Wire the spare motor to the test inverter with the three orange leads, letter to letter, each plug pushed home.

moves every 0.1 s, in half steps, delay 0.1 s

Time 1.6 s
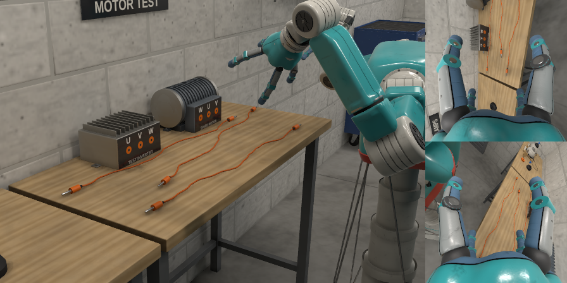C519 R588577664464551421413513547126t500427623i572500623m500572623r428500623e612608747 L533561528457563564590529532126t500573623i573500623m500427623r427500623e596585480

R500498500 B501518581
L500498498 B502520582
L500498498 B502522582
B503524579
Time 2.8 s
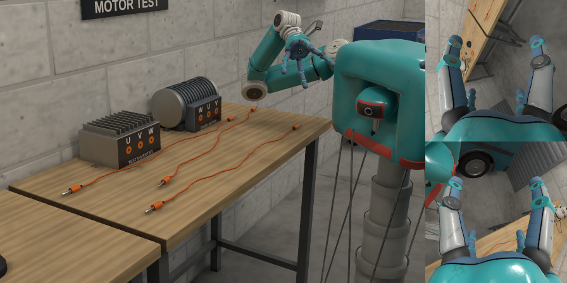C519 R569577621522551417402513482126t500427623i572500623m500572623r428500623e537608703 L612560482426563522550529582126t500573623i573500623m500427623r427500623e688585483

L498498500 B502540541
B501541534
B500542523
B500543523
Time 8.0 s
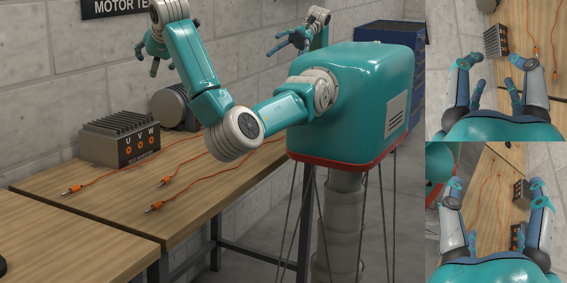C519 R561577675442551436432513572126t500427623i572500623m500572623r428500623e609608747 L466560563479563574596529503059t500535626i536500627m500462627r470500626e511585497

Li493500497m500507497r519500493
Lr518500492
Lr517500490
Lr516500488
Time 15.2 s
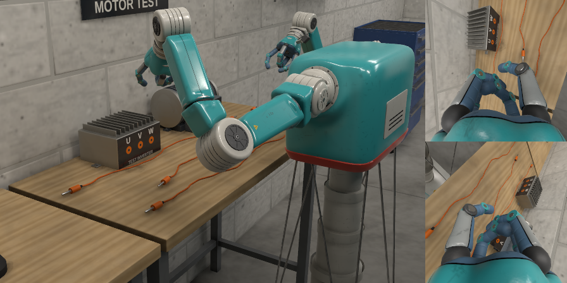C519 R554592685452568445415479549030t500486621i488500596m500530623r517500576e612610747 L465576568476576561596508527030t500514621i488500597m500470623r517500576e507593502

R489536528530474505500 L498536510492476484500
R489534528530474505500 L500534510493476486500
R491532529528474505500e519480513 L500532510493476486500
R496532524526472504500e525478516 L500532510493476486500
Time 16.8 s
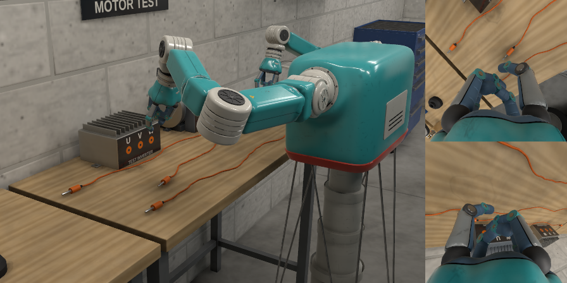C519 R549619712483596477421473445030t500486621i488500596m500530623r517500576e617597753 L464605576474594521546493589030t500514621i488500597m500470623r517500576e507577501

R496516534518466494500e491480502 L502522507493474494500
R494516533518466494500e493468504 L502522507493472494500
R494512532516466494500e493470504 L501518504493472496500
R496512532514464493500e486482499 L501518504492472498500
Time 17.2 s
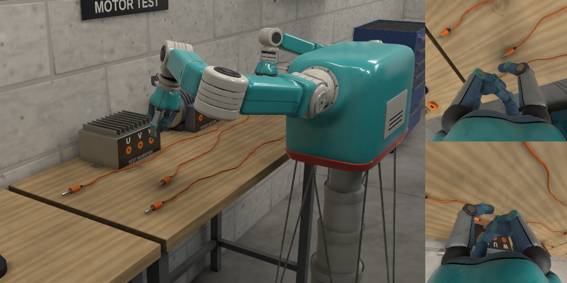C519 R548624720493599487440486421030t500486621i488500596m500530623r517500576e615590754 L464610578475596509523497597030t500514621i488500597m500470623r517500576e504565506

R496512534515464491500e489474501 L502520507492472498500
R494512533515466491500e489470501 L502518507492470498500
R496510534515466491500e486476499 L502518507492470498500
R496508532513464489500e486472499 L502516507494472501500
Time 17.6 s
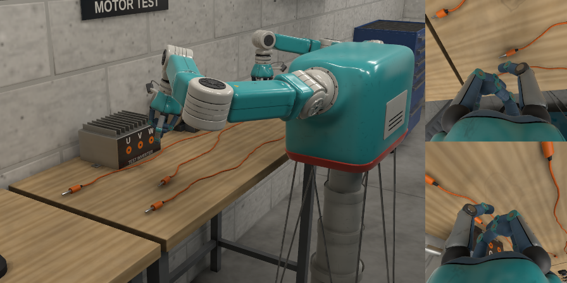C519 R547626727501600495459496409030t500486621i488500596m500530623r517500576e613586754 L464614579475597499504502600030t500514621i488500597m500470623r517500576e498572510

R496508532511464488500 L504518507493472502500
R494508533511466488500 L504516507491472502500
R494508533510466486500e479480495 L504516507491472502500
R496508534510466486500e481472493 L502516507493472502500e479518528
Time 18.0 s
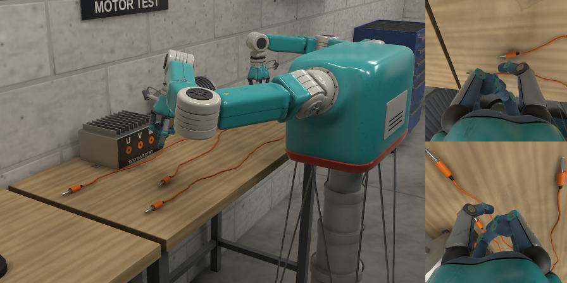C519 R546629736512599506488507401030t500486621i488500596m500530623r517500576e608580753 L465619581476596486480509598030t500514621i488500597m500470623r517500576e491581517

R496506534510466486500 L502518507493472502500e483506527
R496506532508464483500 L504516507493472504500e483498527
R494510532506464483500e475486492 L506520508491472504500e483498529
R494510533506466483500e476482488 L504520507491472504500e481506526
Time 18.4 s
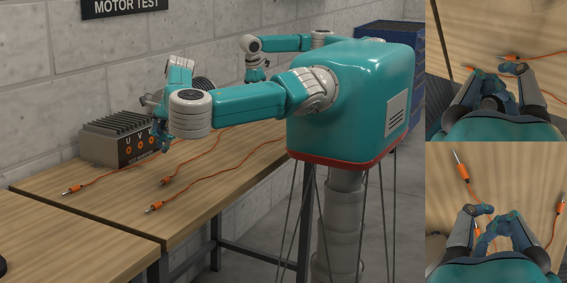C519 R545631742520597515513512402030t500486621i488500596m500530623r517500576e605578752 L465623582477595477462513592030t500514621i488500597m500470623r517500576e488581522

R492504533506468483500 L502516507492472506500
R494508532505468481500 L504518507492472508500
R494508532503466480500 L506520508492472508500e485510527
R494510532503466478500e474492489 L506520508492472508500e486498532
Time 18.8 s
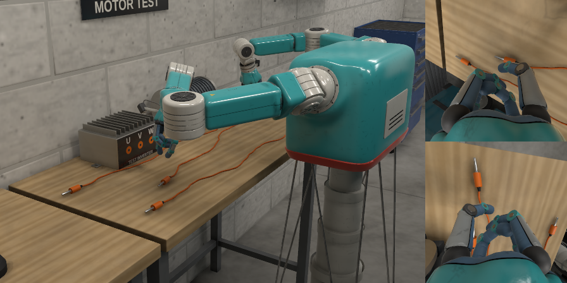C519 R543634751529592525541511410030t500486621i488500596m500530623r517500576e599576749 L466628584479591465441516579030t500514621i488500597m500470623r517500576e484584530

R494510532503468478500e471484485 L504520507492472508500e487494530
R492508531503468478500e471490483 L504522507491474510500e487494530
R492512531501468478500 L506526510491474510500e486496532
R492514531499470477500 L505526512491474510500e487502536
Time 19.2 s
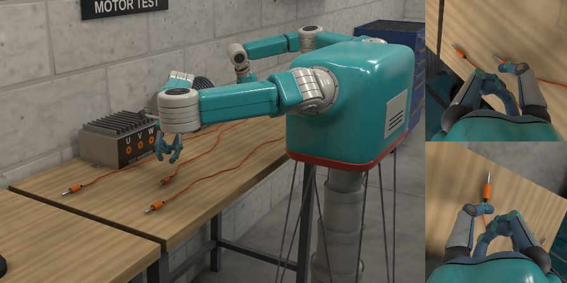C519 R542636758537586534563503422030t500486621i488500596m500530623r517500576e592574745 L467633585480587455425516564030t500514621i488500597m500470623r517500576e481583537

R490514531499472477500 L506526510491474510500e489504536
R491514527499472477500 L506528508493476513500e490504531
R495514521499476479500 L507526506493480511500e491502527
R496508516499484485500 L505516505494488507500e494502525
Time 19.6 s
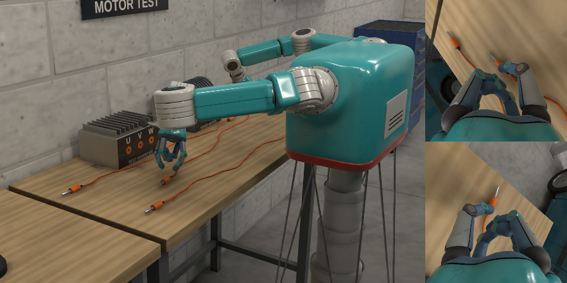C519 R540640764543580541576492435030t500486621i488500596m500530623r517500576e587576742 L468639587482583447414513550030t500514621i488500597m500470623r517500576e479584542

R498502510500492492500 L503506505497492503500e497500514
R500500502500496498500
hold
L502498499
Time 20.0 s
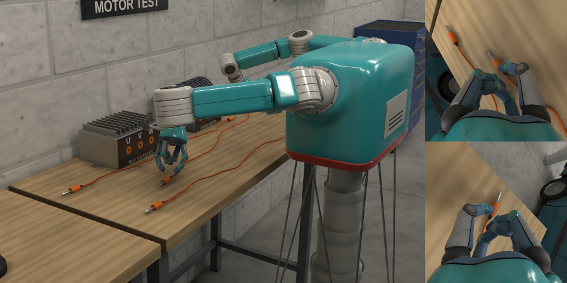C519 R539641766545578543579488440030t500486621i488500596m500530623r517500576e585578740 L468641588483581445412512545030t500514621i488500597m500470623r517500576e478584546

hold
hold
R505502497500494500500 L499504498500496500500
R509508496500486500500 L497512497500490500500e498496508
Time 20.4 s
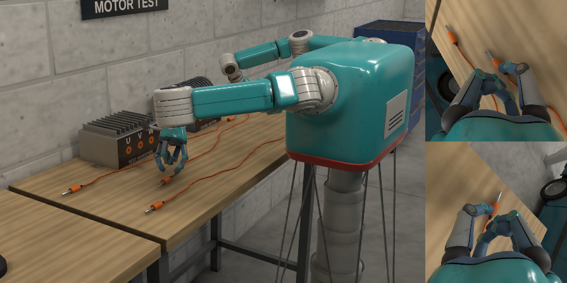C519 R540641766544578544580488441030t500486621i488500596m500530623r517500576e585578741 L468641588484582444411512544030t500514621i488500597m500470623r517500576e478584546

R509512496500478500500 L497520497500488500500e497492512
R509512496500474500500 L497520497500488500500e497492512
R509516496500474500500 L499520498500492500500e498496510
R507522498500478500500 L500516498e498496508
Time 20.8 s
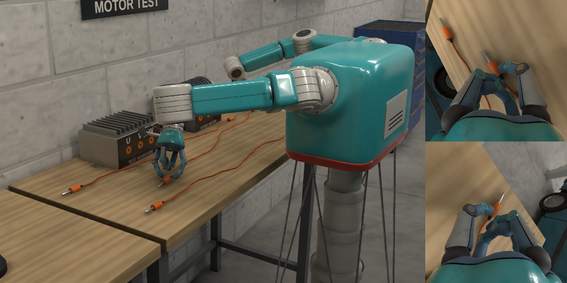C519 R541644765537578550588488454030t500486621i488500596m500530623r517500576e589577743 L467646587488581443408512537030t500514621i488500597m500470623r517500576e478583547

R505524497500488500500 L502508499
R504522499
R502512499 Lt500500499
Lt500497496
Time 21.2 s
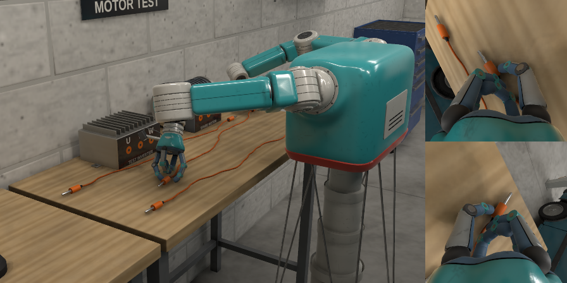C519 R542650765533578553591487461030t500486621i488500596m500530623r517500576e591580744 L467648587488581443408512537030t500513621i488500597m500470623r517500576e477583548

Lt500499497
Lt500498498
L500496500t500501502
R500498498 Lt500501502
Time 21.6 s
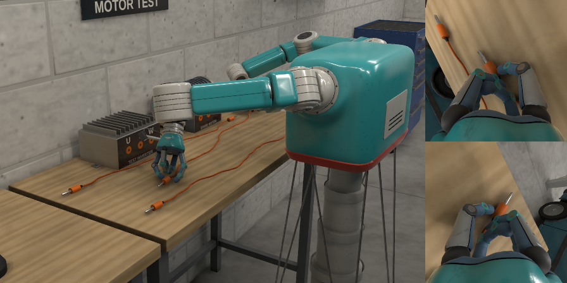C519 R542650765533578553591488461030t500486621i488500596m500530623r517500576e591580744 L467648587488581443408512537028t500512618i488500597m500470623r517500576e477583548

Lt500500501
Lt500499499
R502498500
hold
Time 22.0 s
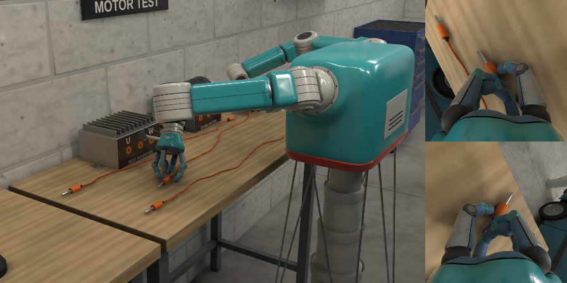C519 R542650765533578553591488461030t500486621i488500596m500530623r517500576e590580744 L467648587488581443408512537028t500512619i488500597m500470623r517500576e477583548

R502498499
hold
R502498499t500501499 Lt500501501
Rt500502498
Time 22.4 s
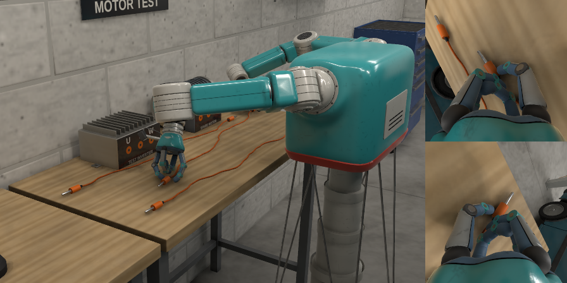C519 R542650765533578553591488461030t500486621i488500596m500530623r517500576e590580744 L467648587488581443408512537028t500511619i488500597m500470623r517500576e477583548

hold
R500498500t500499500 Lt500501501
Rt500498502
Lt500502502
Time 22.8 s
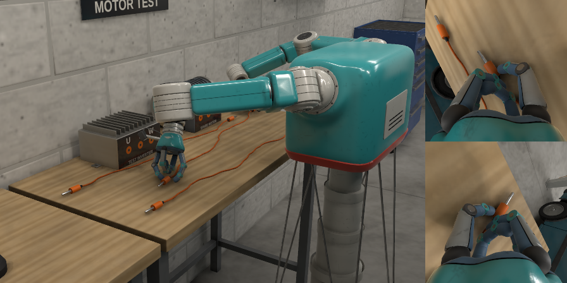C519 R542650765533578553591488461029t500487619i488500596m500530623r517500576e590580744 L467648587488581443408512537029t500512620i488500597m500470623r517500576e477583548

Rt500500501 Lm500509500
R502498499t500502498 Lt500501501m500509502
Rt500502496 Lt500499498m500516495
Lt500498496m500518493
Rt500499500 Lt500497496m500518492
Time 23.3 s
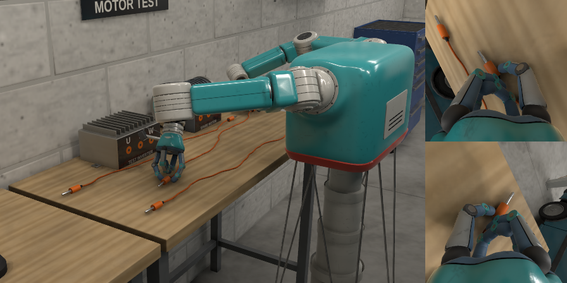C519 R542650765533578553591488461027t500489618i488500596m500530623r517500576e590580744 L467648588488581443408512537018t500513620i488500597m500482622r517500576e477583548

Rt500499502 Lt500499499m500515493
Rt500500501 Lt500495496m500515492
Lm500516490
Lt500494496m500516489
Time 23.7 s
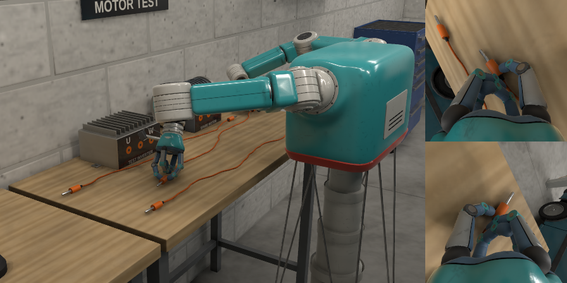C519 R542650765533578553591488461028t500488618i488500596m500530623r517500576e590580744 L467648587488581443408512537011t500515619i488500597m500491619r517500576e477583548

Lt500494496
hold
Rt500499501 Lt500492495m500513491
hold
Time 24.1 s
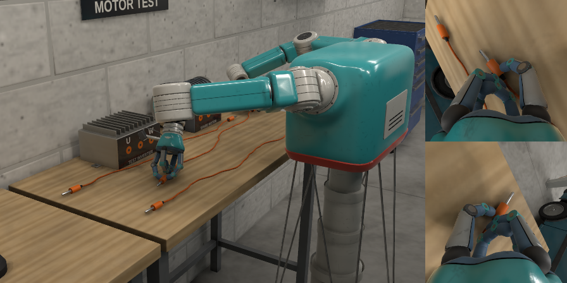C519 R542650765533578553591488461028t500489618i488500596m500530623r517500576e590580744 L467648587488581443408512537011t500517619i488500597m500493617r517500576e477583548

Rt500499501m500491500
Rt500499501m500491502
Rm500484496
Rt500499501m500483493
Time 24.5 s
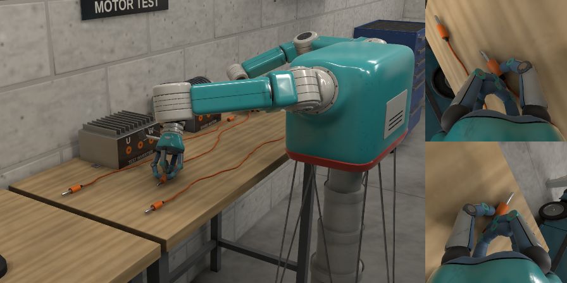C519 R542650765533578553591488461023t500488620i488500596m500523624r517500576e590580744 L467648587488581443408512537011t500517619i488500597m500493617r517500576e477583548

Rt500499502m500482492
Rt500500501m500484492
Rt500502498m500484490
Rt500504495m500484489
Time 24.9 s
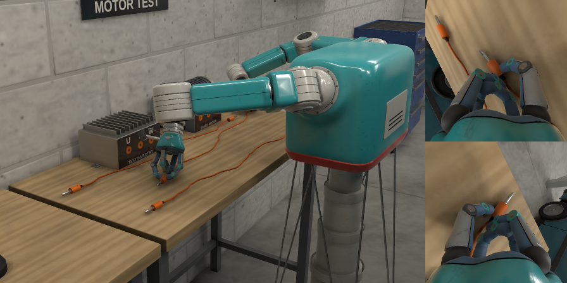C519 R542650765533578553591488461012t500486621i488500596m500511619r517500576e590580744 L467647587488581443408512537011t500517619i488500597m500493617r517500576e477583548

Rt500504496m500484489
Rt500504496m500484489
Rt500505496m500485489
Rt500506496m500486490
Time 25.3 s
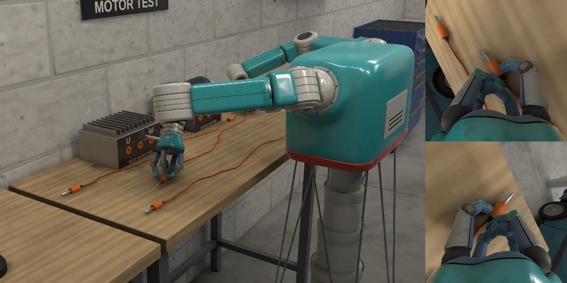C519 R542650765533578553591488461012t500482620i488500596m500507616r517500576e590580744 L467648587488581443408512537011t500517619i488500597m500493617r517500576e477583548

hold
R500494498 L502494499
R499480489500494500500 L503482503500506500500e498480500
R495466478500488500500 L504466509502516500500e498464508
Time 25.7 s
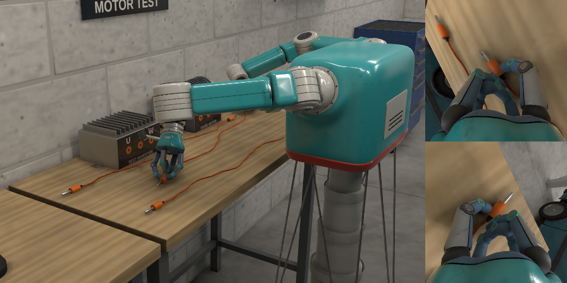C519 R542650765533578553592487462012t500481620i488500596m500506616r517500576e591579744 L467647587488581443408512537011t500518619i488500597m500493617r517500576e477581548

R492460465500482502500 L505462514502526500500e499456506
R489460454499476504500 L506468516504532501500e498456508
R489472446500472502500 L508474518504536501500
R485472445500470502500 L507474522504536501500
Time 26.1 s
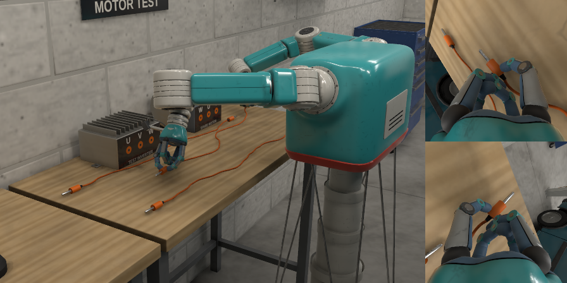C519 R540643758525579556596488474012t500481620i488500596m500506616r517500576e592575745 L468641590478582447416511553011t500518619i488500597m500493617r517500576e477574549

R485478443500470502500 L509478523502536500500
R483480444499470504500 L508480525504536501500
R485484443498472501500 L510482527504536499500
R485486443498472501500 L508484527504536499500
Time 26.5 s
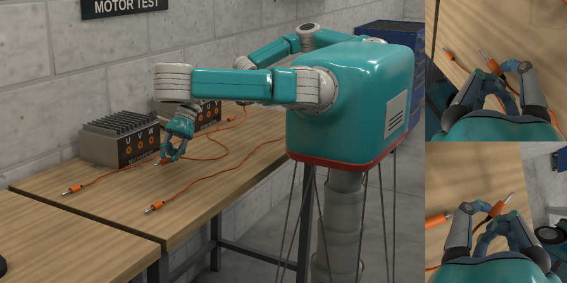C519 R535639746510580560599491496012t500481620i488500596m500506616r517500576e591571744 L469637596464583457433510574011t500518619i488500597m500493617r517500576e477571550

R483486442500470502500 L508486527504536501500
R483488442499470504500 L507488529504536501500
R484490440497472503500 L509490529502536500500
R483492442498472501500 L509490529502536500500
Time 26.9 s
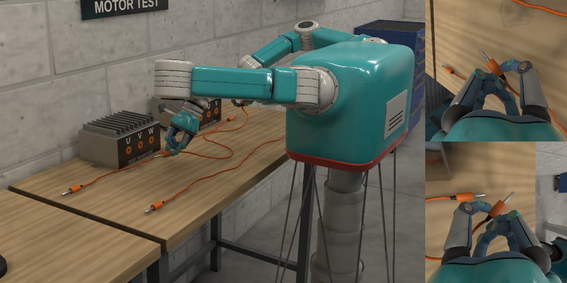C519 R531636734495580559598492518012t500481620i488500596m500506616r517500576e589569743 L470634602454584470456507589011t500518619i488500597m500493617r517500576e477569550

R481492442500470502500 L507492529504536501500
R481494442499470504500 L505494530504536501500
R483494442499470504500 L505496530504536499500e502490500
R483496442500470502500 L507496531504538499500e503492497
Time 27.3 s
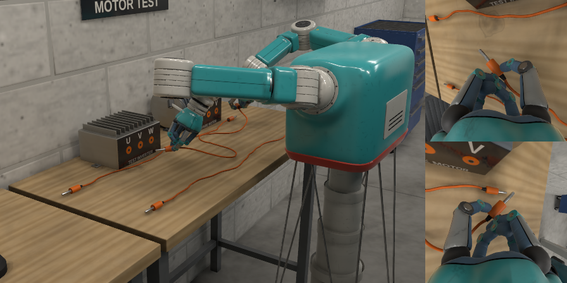C519 R527635721481581556592494540012t500481620i488500596m500506616r517500576e585569740 L471633609448584485481506598011t500518619i488500597m500493617r517500576e477568551

R481496444500470502500 L505498528504536501500e500506490
R479498443498472501500 L503500528504536501500
R478498445497472503500 L503500530504536501500
R481502444499470504500 L501504529504536501500
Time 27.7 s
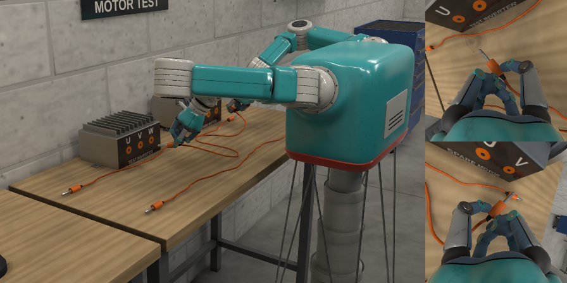C519 R521635707467581548579497561012t500480620i488500596m500505616r517500576e580568736 L471633617446584504513503599011t500518619i488500597m500493617r517500576e478568549

R478502445499470504500 L499506529504536501500
R476506447500470502500 L498508526504536499500
R473510452500472502500 L494510523504534499500
R473512460500474502500 L491510520504532501500
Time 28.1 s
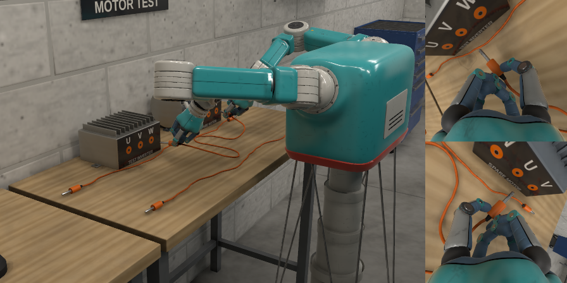C519 R517636697456581540566498575012t500480620i488500596m500505615r517500576e577569733 L471635623449584518536501593011t500518619i488500597m500493617r517500576e478569547

R479512476498482501500 L493510513502524500500
R487510493498488501500 L495506505502514500500
R494506499
L500498500500502500500
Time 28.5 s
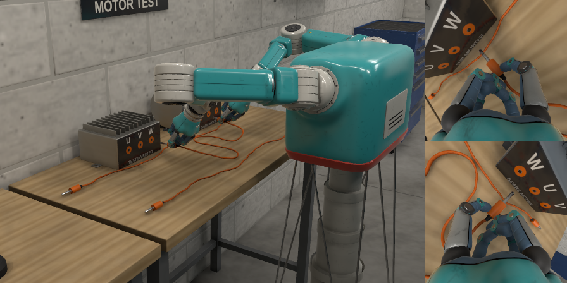C519 R511640691450581532553500585012t500480620i488500596m500505615r517500576e575571731 L469638627453583529552500585011t500518619i488500597m500493617r517500576e479570544

hold
L502496499
hold
hold
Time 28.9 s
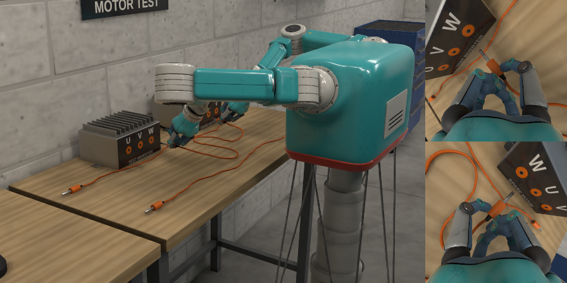C519 R511640691450580531553500585012t500480620i488500596m500505615r517500576e575571731 L469638627453583529553500585011t500518619i488500597m500493617r517500576e479570544

hold
R490498508499492498500e501484502 L490496508502504500500
R479498518497482495500e506468501 L478496515501510502500
R474500520496478493500e508460502 L473496518501512502500
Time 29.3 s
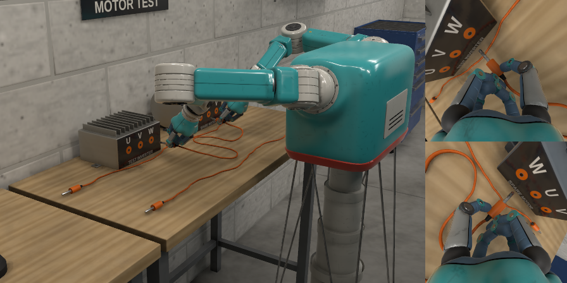C519 R510640692449581529550500587012t500480620i488500596m500505615r517500576e575570731 L467637628454583531555500584011t500518619i488500597m500493617r517500576e479570544

R475500519496480493500e498436483 L475496517501512502500
R480496514497488497500e492434473 L480494514
R483494510e491460477 L484496508
R487498509e492482484 L487498509
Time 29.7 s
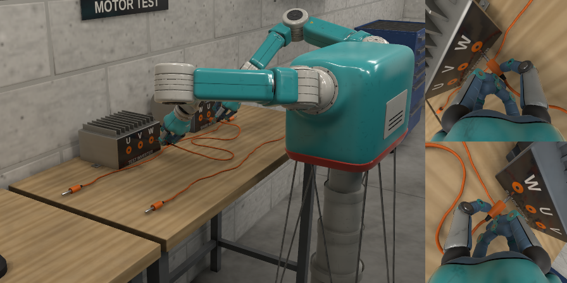C519 R504640696449584521539501592012t500480620i488500596m500505615r517500576e576558728 L462637631455582534560500580011t500518619i488500597m500493617r517500576e478570545

R487498509e492484484 L487498509
L493498504
hold
hold
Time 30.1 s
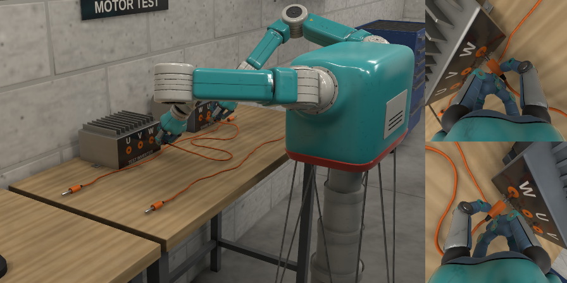C519 R502641697450584521539501592012t500480620i488500596m500505615r517500576e574554726 L460637633455582534560500580011t500518619i488500597m500493617r517500576e478570546

hold
R513496491e498486491
R527496484e498476485
R534496480e499478487
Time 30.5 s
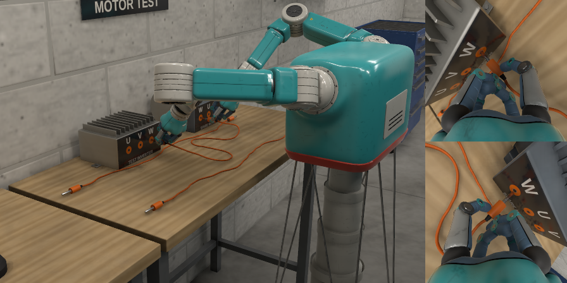C519 R504640697449584521539501592012t500480620i488500596m500505615r517500576e574553725 L460637633455582534560500580011t500518619i488500597m500493617r517500576e478570546

R531498481
R519498488
hold
hold
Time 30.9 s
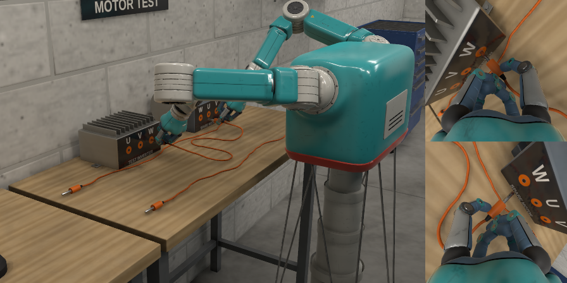C519 R509641693449584521540501592012t500480620i488500596m500505615r517500576e574550724 L460637633455582534560500580011t500518619i488500597m500493617r517500576e478570546

hold
R488498507500500498500
R476498513499502496500
R476498513
R483498510
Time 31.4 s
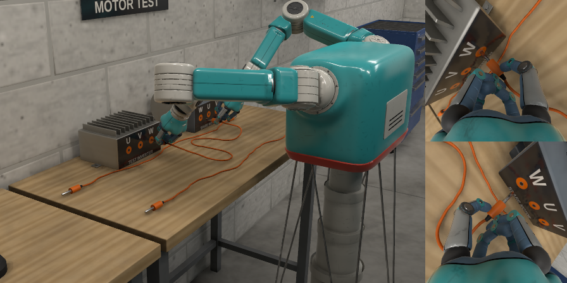C519 R506641695451585521540501592012t500480620i488500596m500505615r517500576e574550723 L460637633455582534560500580011t500518619i488500597m500493617r517500576e478570546

R485496509
R487496509
hold
R500498500
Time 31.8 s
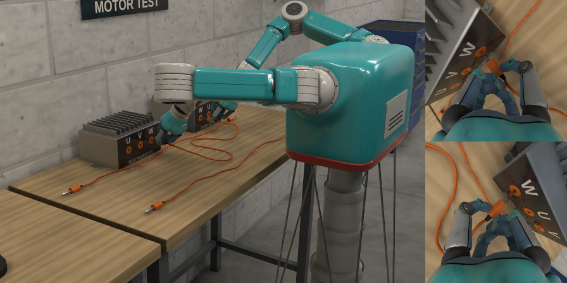C519 R502641697451585521540501591012t500480620i488500596m500505615r517500576e573551723 L460637633455582534560500580011t500518619i488500597m500493617r517500576e478570546

hold
hold
R495498503 L497496503499500498500
R491498504500502500500 L492496506499498498500
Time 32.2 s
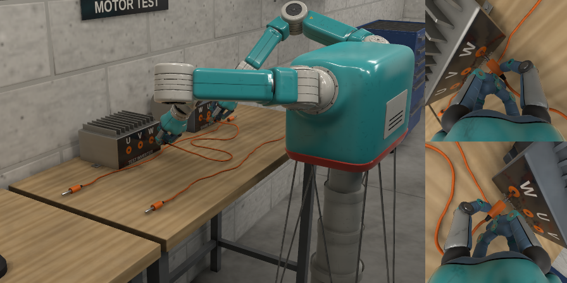C519 R502641697451585521540501591012t500480620i488500596m500505615r517500576e573551723 L460637633455582534560500580011t500518619i488500597m500493617r517500576e478570546

R491496504e496498493 L492496506
R493496502e495492488 L493496504
R493496502e493492486 L491496504
R493496502e495490486 L489496503
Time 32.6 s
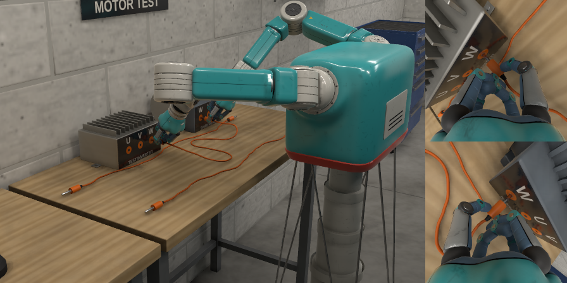C519 R500641698452585521541501591012t500480620i488500596m500505615r517500576e572550720 L458637634456583533559500581011t500518619i488500597m500493617r517500576e478570547

R492498506e497490489 L490496508
R493498511e498494493 L491496510
R492498508e496494491 L487496509
R490498506e496494491 L486496505
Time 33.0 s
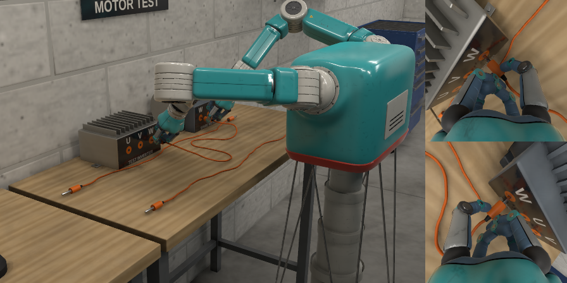C519 R500641699452585521541501591012t500480620i488500596m500505615r517500576e571548718 L458637635456583533559500581011t500518619i488500597m500493617r517500576e478571548

Re498496493
L493498504
hold
hold
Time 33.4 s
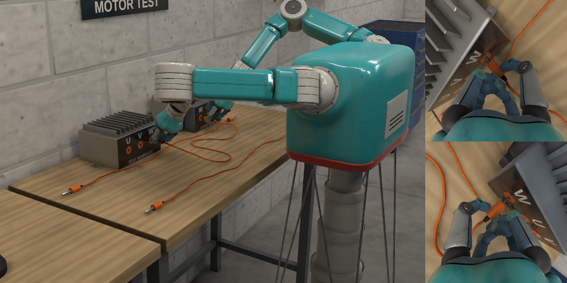C519 R499641699452585521541501591012t500479620i488500596m500504614r517500576e571548717 L457637635455583533559500580011t500518619i488500597m500493617r517500576e478571548

hold
hold
hold
R493498504e496496491
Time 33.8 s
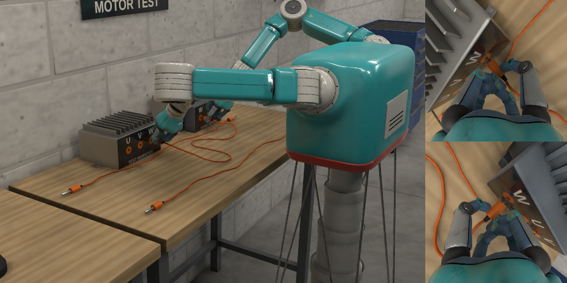C519 R499641699452585521541501591012t500479620i488500596m500504615r517500576e571548717 L457637635456583533559500581011t500518619i488500597m500493617r517500576e478571548

R488498507e494488482
R485496509e492484475
R485496509e492486475
R485496509e494492482
